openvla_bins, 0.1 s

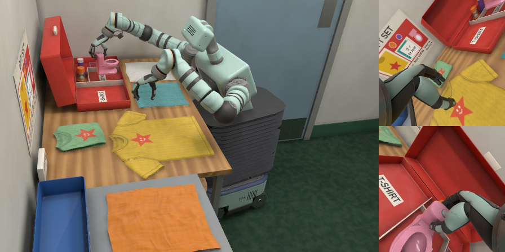R -455 -348 1835, -7 84 54, -90 18 -39, 30, tips 12 16 105, 17 58 105, 3 59 105. L -179 -117 1473, -7 83 55, 100 5 5, 45, tips 13 -11 105, 18 -68 105, 4 -69 105. Base. Camera 1671, 7 -84 -55

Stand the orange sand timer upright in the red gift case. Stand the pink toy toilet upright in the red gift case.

127 127 130 128 130 131 48 128 128 128 128 128 128 128 128 128 128 128 128 128 128 128 143 128 128 128 128 128 128 128 128 128 128 128 128
